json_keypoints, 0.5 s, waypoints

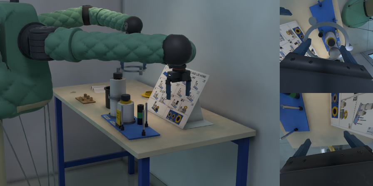R 702 -376 181, 0 0 -100, 100 -7 0, 110. L 561 -204 305, 0 1 -100, -68 74 1, 96. Base. Camera -720 -1828 697, 61 75 -24, 78 -63 0
{"right": {"points": [702.4, -375.9, 301.1, 637.7, -371.4, 181.1, 767.1, -380.1, 181.1]}, "left": {"points": [561.4, -204.7, 425.1, 521.9, -161.0, 305.5, 600.6, -246.4, 304.7]}, "base": [0.0, 0.0, 0.000]}

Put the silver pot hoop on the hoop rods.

{"right": {"points": [701.7, -375.9, 301.5, 637.1, -371.7, 181.5, 766.5, -380.3, 181.5]}, "left": {"points": [531.3, -270.6, 342.0, 494.3, -224.0, 222.0, 568.4, -317.3, 222.1]}}
